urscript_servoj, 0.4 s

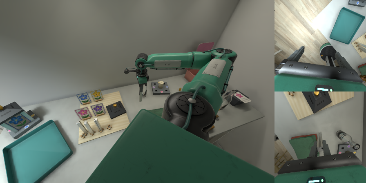R joints 87 101 -94 125 -94 84 -19, 359 -516 234, 0 0 -100, 68 -73 0, 18. L joints 124 56 -110 91 109 -98 34, 590 383 462, 0 0 -100, 0 -100 0, 110. Torso joints 723. Base. Head -57 44. Camera 98 -69 717, 39 -60 -70, -84 -55 0
servoj([1.5213, 1.7689, -1.6458, 2.1802, -1.6321, 1.4577, -0.3385]) # right
rq_move(214) # right
servoj([2.1641, 0.9752, -1.9177, 1.5961, 1.8993, -1.7158, 0.5884]) # left
rq_move(0) # left
set_torso([0.723])
set_base([0.000, 0.000, 0.0000])
set_head([-0.9927, 0.7754])

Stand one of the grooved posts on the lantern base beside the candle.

servoj([1.5792, 1.9107, -1.6809, 2.0279, -1.6213, 1.4792, -0.5859]) # right
rq_move(254) # right
servoj([2.1707, 0.9740, -1.9367, 1.5989, 1.9020, -1.7023, 0.5865]) # left
set_torso([0.727])
set_base([0.000, 0.000, -0.0002])
